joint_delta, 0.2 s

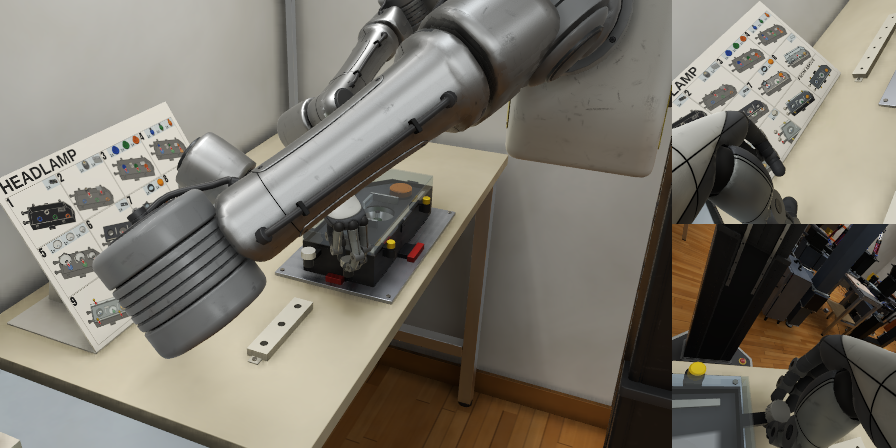R joints 62 38 -91 112 98 -55 -70, 397 -39 81, 0 -1 -100, -82 58 -1, 17, tips 16 34 134, 25 68 135, 7 67 134, -11 45 62. L joints 37 60 -72 124 20 -53 59, 534 181 143, 0 0 -100, -88 48 0, 13, tips 16 -30 122, 18 -72 123, 7 -47 80, -11 -44 71. Torso joints 891. Base. Camera -32 906 694, 38 -80 -47, -90 -43 -1

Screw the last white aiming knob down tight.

R435571495584275647853484t500512497i499494498m500497499r500501499 L500501500500501500500499t500500500i500500500m500500499r500500500 B500500500
